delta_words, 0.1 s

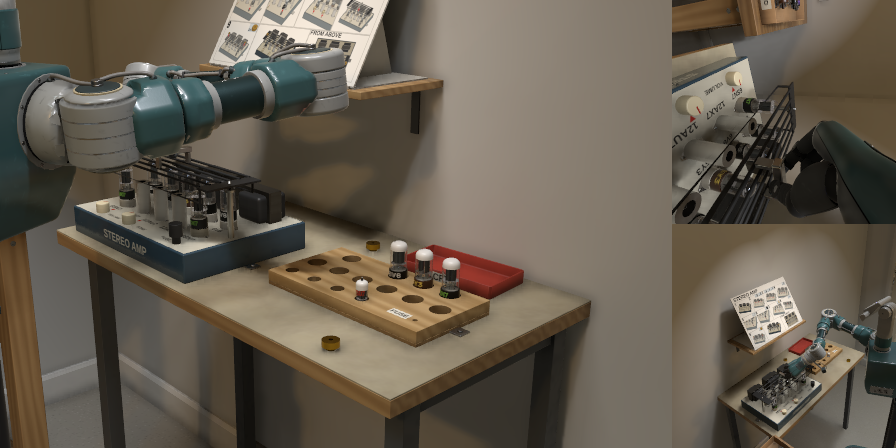R -319 374 1603, 46 69 56, -76 -2 65, 0, tips 17 37 124, 16 59 126, 6 45 62, -10 42 57, -20 38 54. Base. Camera 1361, 0 31 95, 100 -1 0

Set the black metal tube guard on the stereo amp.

R down 3 tipaway 0 close 1t504536481i508461477m500500500r500500499l501501500 B500500500
